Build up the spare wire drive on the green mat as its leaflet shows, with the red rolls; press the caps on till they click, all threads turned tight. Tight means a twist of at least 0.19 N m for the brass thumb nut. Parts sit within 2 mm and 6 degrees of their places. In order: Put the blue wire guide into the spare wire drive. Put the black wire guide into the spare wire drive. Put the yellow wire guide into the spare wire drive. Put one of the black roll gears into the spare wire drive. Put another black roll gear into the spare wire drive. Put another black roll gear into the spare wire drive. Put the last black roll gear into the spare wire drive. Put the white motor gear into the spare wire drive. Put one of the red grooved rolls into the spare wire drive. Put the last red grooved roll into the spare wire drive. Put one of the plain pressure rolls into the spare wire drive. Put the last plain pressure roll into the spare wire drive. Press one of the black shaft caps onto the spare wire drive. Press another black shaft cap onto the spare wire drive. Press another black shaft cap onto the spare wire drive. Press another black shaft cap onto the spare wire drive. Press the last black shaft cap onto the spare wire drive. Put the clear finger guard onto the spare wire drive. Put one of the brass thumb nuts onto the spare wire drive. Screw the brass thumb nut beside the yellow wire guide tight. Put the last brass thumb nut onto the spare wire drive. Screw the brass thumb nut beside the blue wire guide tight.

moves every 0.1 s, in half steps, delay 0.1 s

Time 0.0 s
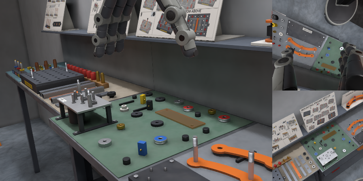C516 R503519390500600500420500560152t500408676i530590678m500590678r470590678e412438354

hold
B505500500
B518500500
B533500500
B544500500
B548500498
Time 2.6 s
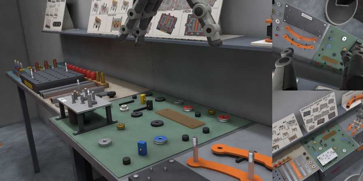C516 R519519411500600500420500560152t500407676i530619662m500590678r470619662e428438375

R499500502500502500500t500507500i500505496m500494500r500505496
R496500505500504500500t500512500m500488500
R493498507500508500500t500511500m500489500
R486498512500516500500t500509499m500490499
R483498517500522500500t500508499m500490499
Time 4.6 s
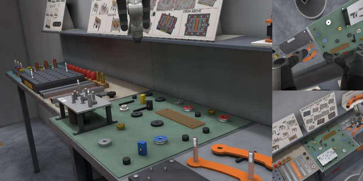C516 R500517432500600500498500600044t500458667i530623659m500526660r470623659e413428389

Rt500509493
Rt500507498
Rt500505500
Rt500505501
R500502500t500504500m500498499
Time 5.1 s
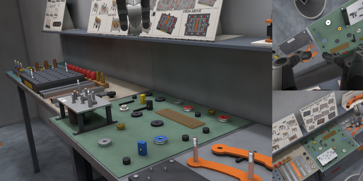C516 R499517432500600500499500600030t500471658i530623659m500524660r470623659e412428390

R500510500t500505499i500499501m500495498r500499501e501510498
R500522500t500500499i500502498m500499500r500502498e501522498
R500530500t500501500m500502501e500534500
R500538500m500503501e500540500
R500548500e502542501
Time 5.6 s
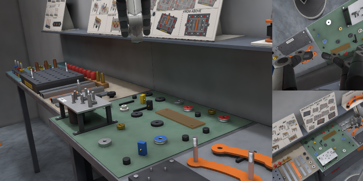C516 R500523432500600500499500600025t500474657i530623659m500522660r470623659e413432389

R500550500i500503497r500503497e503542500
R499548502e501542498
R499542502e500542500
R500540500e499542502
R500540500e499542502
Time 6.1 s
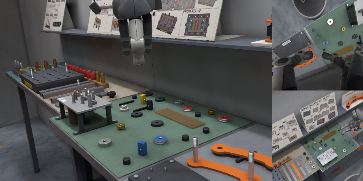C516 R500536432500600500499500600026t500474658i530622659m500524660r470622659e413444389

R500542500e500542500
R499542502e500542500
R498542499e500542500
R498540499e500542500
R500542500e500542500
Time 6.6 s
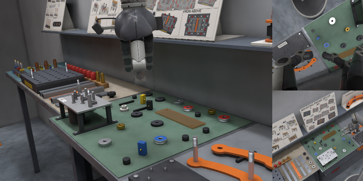C516 R499548432500600500499500600026t500475658i530622659m500524660r470622659e413455389

R500542500e500542500
R499540502e500540500
R499538502e500540500
R500538500e500540500
R500538500e500540500
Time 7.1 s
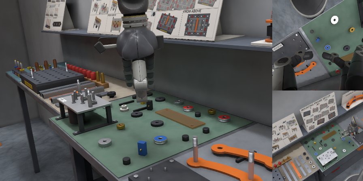C516 R499559432500600500499500600026t500475658i530622659m500524660r470622659e413467389

R500538500e500540500
R500536500e499540502
R500528500e496538502
R500516500e497524500
hold
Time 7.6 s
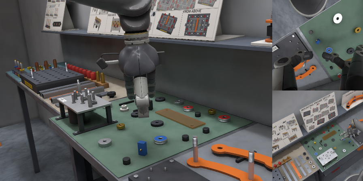C516 R500568432500600500499500600026t500475658i530622659m500524660r470622659e413478390

hold
hold
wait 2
R498500499502504501500i500502498r500502498
R497500500500508503500t500503499i500501499m500495498r500501499
R499502502499514504500t500503500i500503498m500497500r500502498
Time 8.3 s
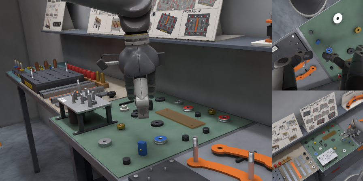C516 R499568432500600500500500600026t500475658i530622659m500524660r470622659e413479389

R499502502499520504500t500503499i500502498m500495498r500502498
R497502500501526506500t500501501i500503497m500500501r500503497
R496502502503530507500t500502499i500499500m500496498r500502498
R499504502501532508500t500500501i500501499m500501501r500504496
R498502503501534508500
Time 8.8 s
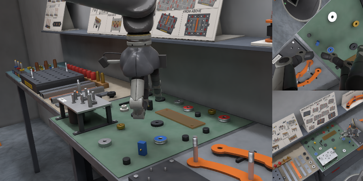C516 R499569432495600501521500598019t500477658i530623658m500519659r470620661e415480390

R498502503504534508500
R496500502504532508500
R497502500503526507500
R499502502504522505500
R499504502502516504500
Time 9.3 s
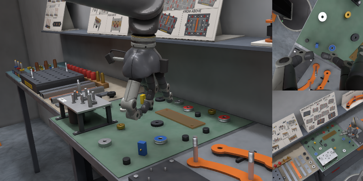C516 R498569433489599506549500587019t500477658i530625657m500520660r470620661e417481389

R500506500502508501500
hold
R498502499
R498500499500500500500
hold
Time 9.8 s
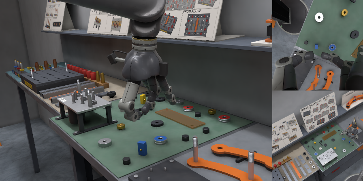C516 R498570433488599509556500583019t500477658i530625657m500520660r470620661e418481389

hold
hold
R500506500
R502512501
R500520500499500502500
R497530500
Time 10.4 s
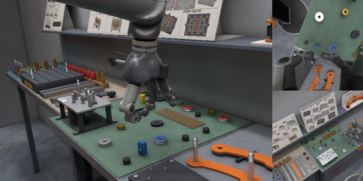C516 R498572433487599508556500583019t500477658i530625657m500520660r470620661e418481389

R494536501500498500500
R494536501e507506490
R494536501
R496538502
R496536502
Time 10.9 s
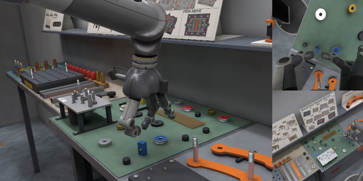C516 R497582433487599508555501584019t500477658i530625657m500520660r470620661e421483387

R496532502
R497522500
R497514500
hold
hold
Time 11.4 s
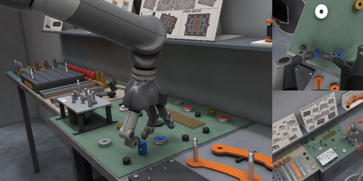C516 R496588433487599508555501584019t500477658i530625657m500520660r470620661e423484387

hold
Rt500505500m500496501
hold
Rt500505500m500495500
Rt500504500m500494500
Rt500504500m500495500
Rm500495500
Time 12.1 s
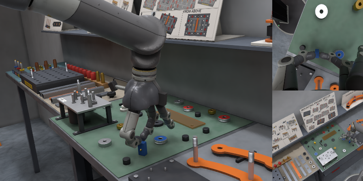C516 R496588433487599508555500584009t500482658i530625657m500515660r470620661e423484387

Rt500499499m500499499
Rt500502497i500498502m500494496r500503497
Rt500505496i500493506m500490494r500499500
R499500502t500508495i500493506m500487492r500496503
Ri500492506r500494504
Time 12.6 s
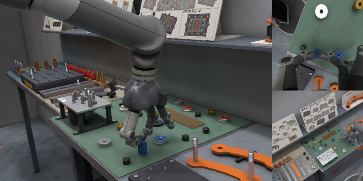C516 R496588433487599508555500584006t500483658i530623659m500512660r470618663e423484387

R500498500t500509495i500492506m500486492r500496503
R500496500i500492506r500498502
R500492500i500492505
R499488502i500492505m500487493r500500499
R498484506500498500500i500492505r500499500
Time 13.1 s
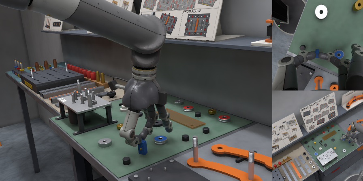C516 R496588433487599508555500584006t500483658i530610668m500512660r470609670e422483387

R493478517500494500500i500492505r500496502
R488470533500490500500i500492504r500492504
R480466552500484500500
R471464570500478500500i500496502r500493504
R466462581500476500500i500496501r500494503e500498520
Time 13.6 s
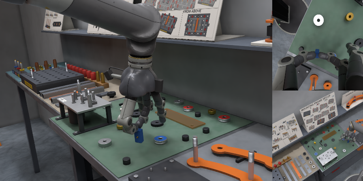C516 R493581441487599507548500588006t500483658i530598675m500512660r470601673e420482390

R460462585500474500500
R456464584500472500500
R453462585500470500500
R450462582500470500500
R451462578500472500500
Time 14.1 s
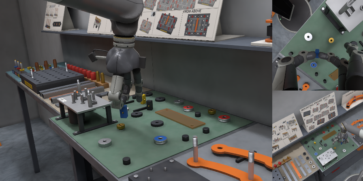C516 R482570463486599503524500597006t500483658i530594676m500512660r470596676e420481397

R446462577499472502500
R444462578500470503500e511504525
R442466576502470501500e511506525
R440468575500470500500e510506530
R438474576500470500500e513510537
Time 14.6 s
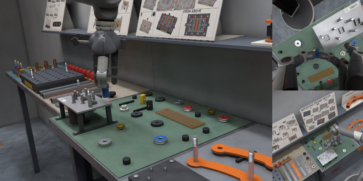C516 R468560485485599499496500600006t500483658i530594676m500512660r470596676e421482405

R436480577500470500500e515512541
R436486577500468500500e517514545
R435494579502468501500e518518550
R436504577502470501500e518522553
R439516574500470500500
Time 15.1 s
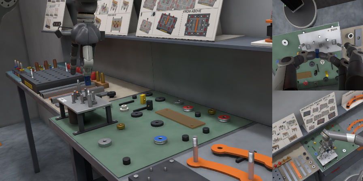C516 R450555506486599494466501594006t500483658i530594676m500512660r470596676e426485417

R447528563500474500500
R461538546503482500500
R480536528503490500500
R492528511
R498518503502498501500
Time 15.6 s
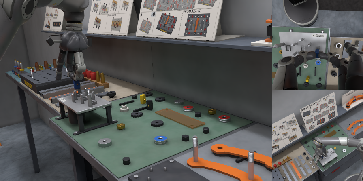C516 R438563521488599491448501585006t500483658i530594676m500512660r470596676e429491430

hold
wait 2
R500500500
hold
hold
R501504498
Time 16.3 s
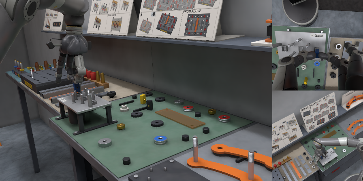C516 R438565521487599492447500585006t500483658i530594676m500512660r470596676e430492430

R502508497497500500500
R501510498
R500512500
R498514499
R500514500
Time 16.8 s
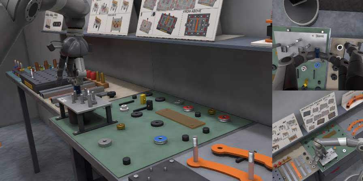C516 R438567521487599491447501585006t500483658i530594676m500512660r470596676e431492430

R500510500
hold
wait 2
Rt500505498m500493497
Rt500500501m500499500
Rt500498500m500501500
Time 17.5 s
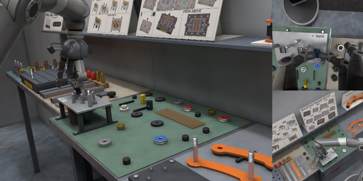C516 R438569521487599491447501585006t500483658i530594676m500512660r470596676e431492430

Rt500497500m500503500
Rt500496500m500504500
Rt500498500i500502499m500505500r500502499
Ri500512494m500503500r500512494
Rt500500499i500516491r500518489
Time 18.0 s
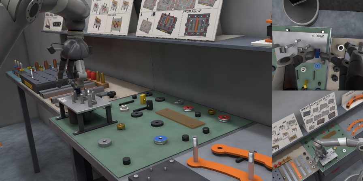C516 R438569521487599491447501585014t500480659i530595675m500517660r470597676e431492430

R500494500i500521488r500518489
R500486500500502500500t500501500i500515491r500515489
R503476500499508502500i500511493r500512491
R506466499499514502500i500508493
R510466500499522504500r500505496e501500498
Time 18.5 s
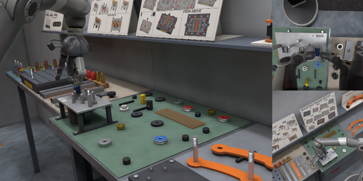C516 R438565521486599491451501587014t500480658i530620661m500517660r470621660e431492430

R513476499499530504500i500503497e507504497
R517486500496534505500i500503497
R514490501498536506500i500503497
R514494501498536506500i500503497
R517500497498536506500i500503497
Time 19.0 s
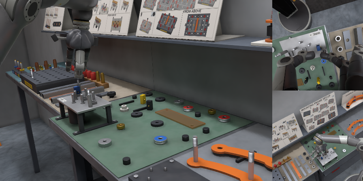C516 R442560521480598495479501598013t500480658i530619662m500517660r470625657e431492429

R518502499501536506500i500503497
R520502497501536506500i500503497
R520504497501534506500
R520508500501534506500
R521508498501536506500
